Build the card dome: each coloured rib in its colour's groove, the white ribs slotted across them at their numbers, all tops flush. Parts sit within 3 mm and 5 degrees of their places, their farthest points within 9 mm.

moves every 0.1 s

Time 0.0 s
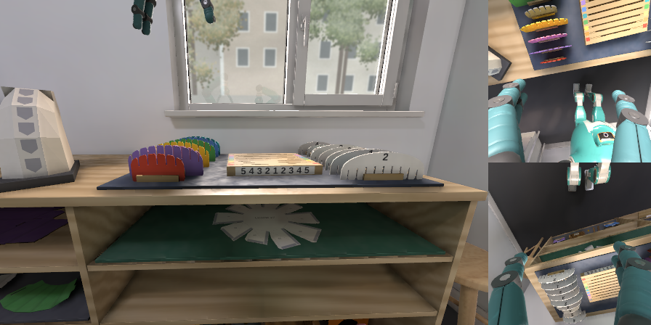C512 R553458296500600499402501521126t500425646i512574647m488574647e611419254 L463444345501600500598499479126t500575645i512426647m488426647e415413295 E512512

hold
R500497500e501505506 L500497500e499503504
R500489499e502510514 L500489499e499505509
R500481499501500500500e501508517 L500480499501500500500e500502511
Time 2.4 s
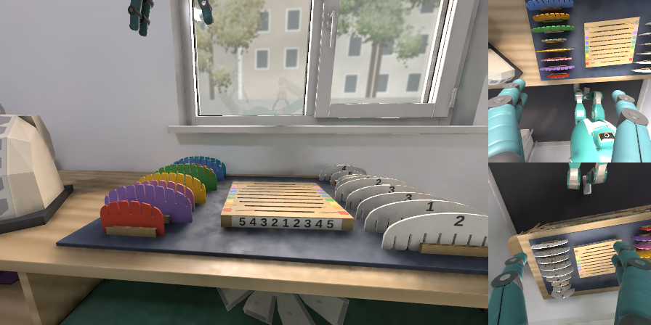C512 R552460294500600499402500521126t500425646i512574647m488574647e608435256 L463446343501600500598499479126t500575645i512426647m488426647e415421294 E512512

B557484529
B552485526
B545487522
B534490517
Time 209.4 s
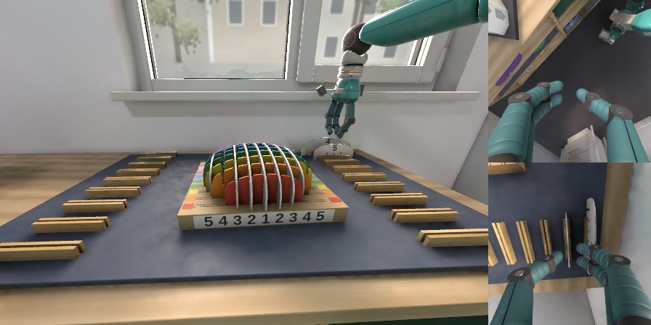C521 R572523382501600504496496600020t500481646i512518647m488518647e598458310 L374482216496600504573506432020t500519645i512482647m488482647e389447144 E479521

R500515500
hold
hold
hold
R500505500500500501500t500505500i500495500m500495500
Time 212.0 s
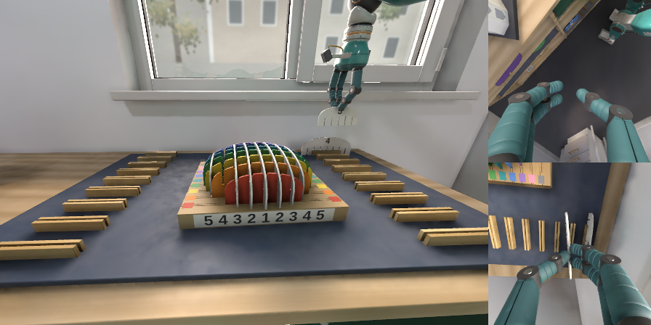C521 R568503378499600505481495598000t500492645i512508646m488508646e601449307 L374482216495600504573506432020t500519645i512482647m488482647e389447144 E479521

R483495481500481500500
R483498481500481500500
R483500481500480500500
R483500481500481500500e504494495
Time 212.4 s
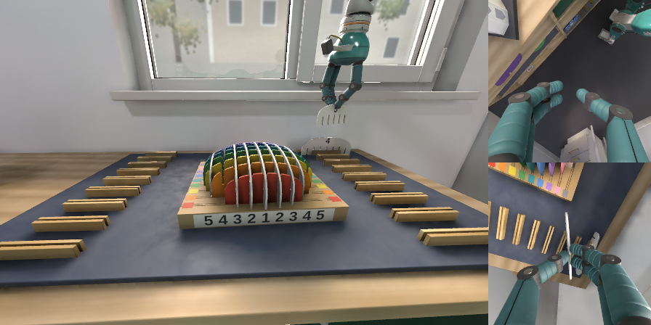C521 R560501369498600505450495587000t500492645i512508646m488508646e604448305 L374482216496600504573506432020t500519645i512482647m488482647e389447144 E479521

R482500480500481501500
R482500480500480501500
R483501481500480500500
R483501481500481500500
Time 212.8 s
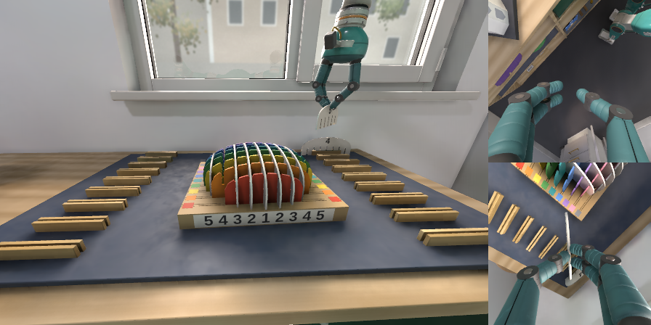C521 R552501360496600504427494568000t500492645i512508646m488508646e606447304 L374482216496600504573506432020t500519645i512482647m488482647e389447144 E479521

R483501481499481500500
R483501481499481500500
R483501481500481500500
R482500481500481501500
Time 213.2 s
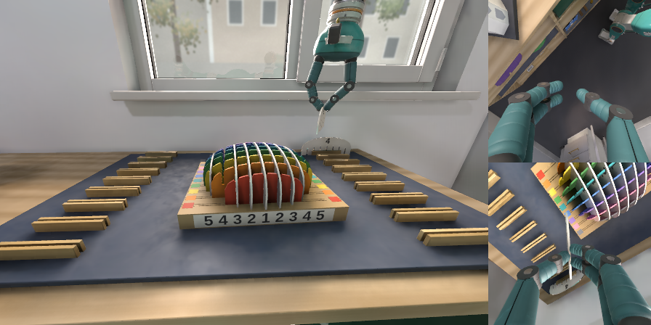C521 R544501352495600503411494545000t500492645i512508646m488508646e606447304 L374482216495600504573506432020t500519645i512482647m488482647e389447144 E479521

R482500481500481501500
R483501481500481500500
R483501481500480500500
R482501481500480500500
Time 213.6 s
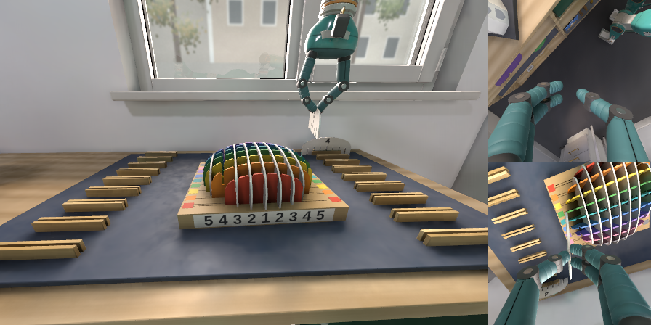C521 R537501344494600501402494517000t500492645i512508646m488508646e604448305 L374482216495600504573506432020t500519645i512482647m488482647e389447144 E479521

R483503481500482500500
R483508481500484500500
R486514485499489501500e496503505
R491520490499495501500e497503503
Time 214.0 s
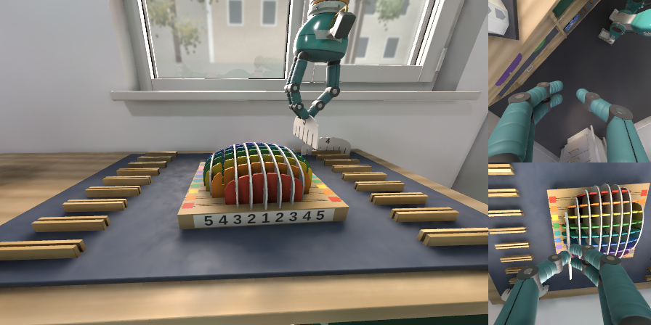C521 R530505336493600499400493494000t500492645i512508646m488508646e602449307 L374482216496600504573506432020t500519645i512482647m488482647e389447144 E479521

R495517495500499500500
R498509498
hold
hold
hold
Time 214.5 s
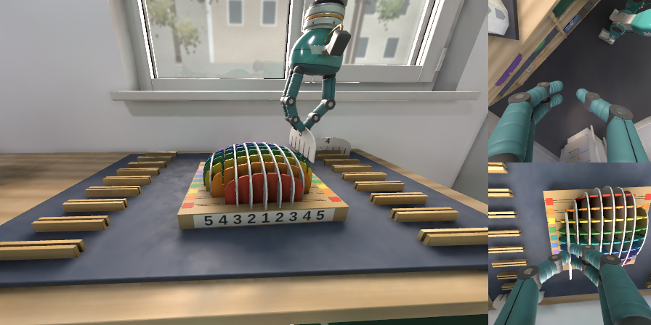C521 R528509334493600499400493493000t500492645i512508646m488508646e602450307 L374482216495600504573506432020t500519645i512482647m488482647e389447144 E479521

hold
R500501500
R501502500
R501505500
R500508500
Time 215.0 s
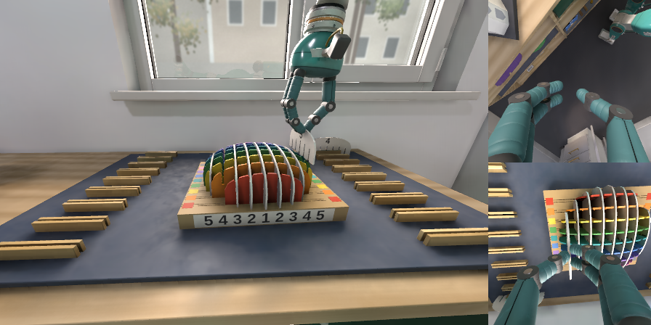C521 R529511334493600499400493493000t500492645i512508646m488508646e602450307 L374482216495600504573506432020t500519645i512482647m488482647e389447144 E479521

R499510500
R500510500
R500509500
R500509500
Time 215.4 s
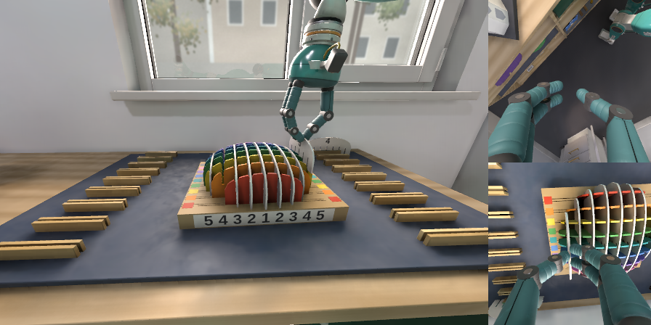C521 R528514334493600499400493493000t500492645i512508646m488508646e602452307 L374482216495600504573506432020t500519645i512482647m488482647e389447144 E479521

hold
hold
R500500500
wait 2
R500501500499500501500
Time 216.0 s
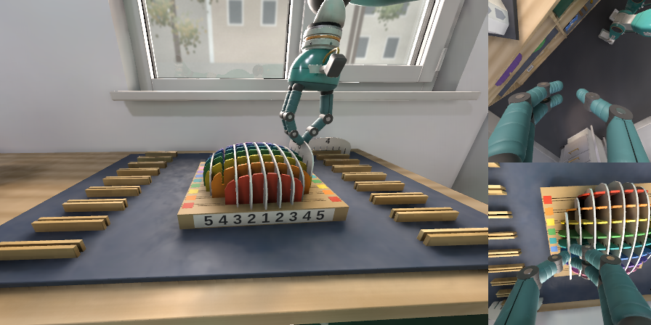C521 R528516334493600499400493493000t500492645i512508646m488508646e602453308 L374482216495600504573506432020t500519645i512482647m488482647e389447144 E479521

R500502500
R500503500
R500504500
R500505500
